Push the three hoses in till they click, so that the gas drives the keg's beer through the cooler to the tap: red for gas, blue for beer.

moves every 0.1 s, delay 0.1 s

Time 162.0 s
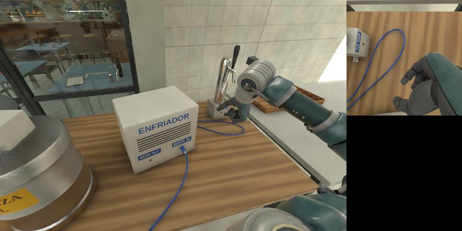C536 R549584376446569548581558507014t515526624i515567625m506543574r490540566l479539560e607562294 E456536

R477510535501485490500
R477508536501484491500e481495533
R477506535502484491500e481498531
R478505535503484491500
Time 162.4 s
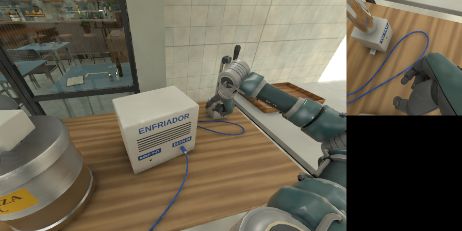C536 R540588391446576536584547527014t515526624i515567625m506543574r490540566l479539560e599559307 E456536

R478504533503483492500
R479503532504483493500
R480503531505483493500
R481502530505483494500
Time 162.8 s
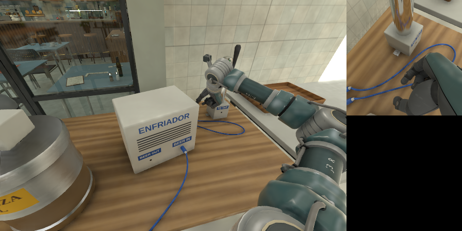C536 R532590403447580528580537547014t515526624i515567625m506543574r490540566l479539560e593558315 E456536

R482502529506483495500
R483502528507483495500
R484502525507483496500
R484502524507483497500
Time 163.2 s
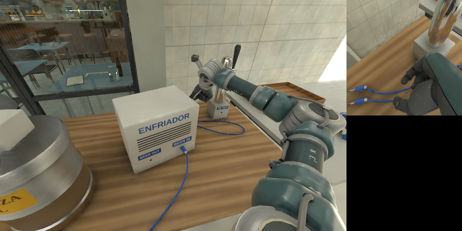C536 R524592415447582521568527568014t515526624i515567625m506543574r490540566l479539560e586558323 E456536

R486503522508483497500
R486504521508483498500
R487505518508483500500
R488506517508483501500
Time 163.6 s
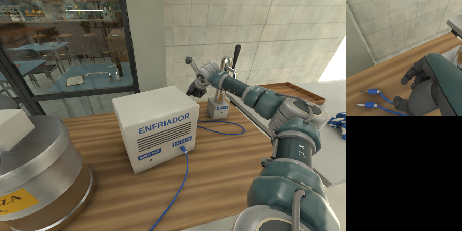C536 R517594426445582515547516587014t515526624i515567625m506543574r490540566l479539560e580558327 E456536

R488508514509483502500
R489511512509483502500
R490515509508483503500
R490519507507484504500
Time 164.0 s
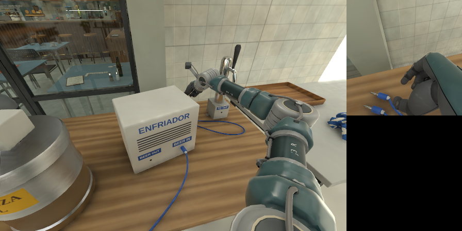C536 R512599431439579509523506597014t515526624i515567625m506543574r490540566l479539560e577560329 E456536

R491523504506488504500e493504505
R492525500505491504500
R493523497504494503500
R495521496502497501500
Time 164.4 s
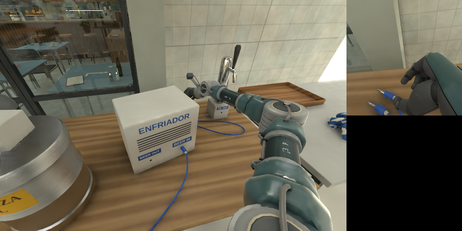C536 R509609432434575505508500600014t515526624i515567625m506543574r490540566l479539560e575562331 E456536

R497511497
hold
R499499497
hold
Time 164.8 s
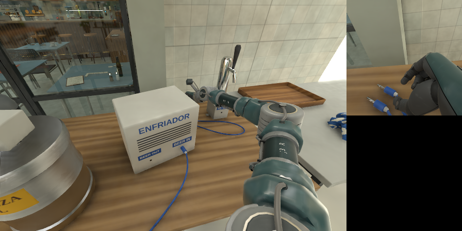C536 R508613432433574505508500600014t515526624i515567625m506543574r490540566l479539560e574563331 E456536

R499500498
R495506502
R489514505
R484521508
R483524509
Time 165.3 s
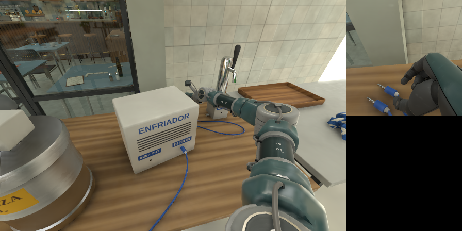C536 R506616434433574505508500600014t515526624i515567625m506543574r490540566l479539560e571565333 E456536

R486522507
R489518503
R493514500
R495511498
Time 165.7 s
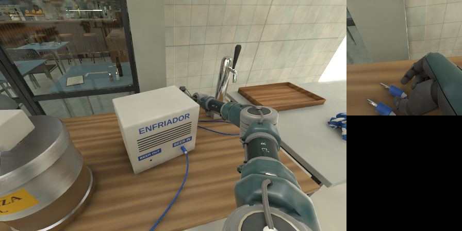C536 R500625437433574505507500600014t515526624i515567625m506543574r490540566l479539560e563570336 E456536

R496505498
hold
Rt498500500
hold
